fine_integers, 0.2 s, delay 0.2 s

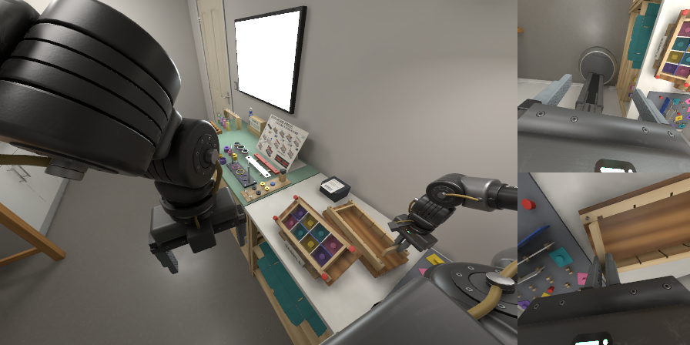R 235 -646 981, 0 0 -100, 99 -12 0, 8. L 317 -19 1284, 0 0 -100, 0 -100 0, 110. Base. Camera 131 -35 1587, 73 -32 -60, -40 -91 0
23453,-64623,98103,-23487,-20800,2,775,31672,-1936,128431,-31412,5,8,11000,0,0,0

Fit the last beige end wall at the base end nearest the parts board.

24610,-64368,96832,-22929,-21399,12,0,31580,-1947,128463,-31411,5,4,11000,-6,-1,-2
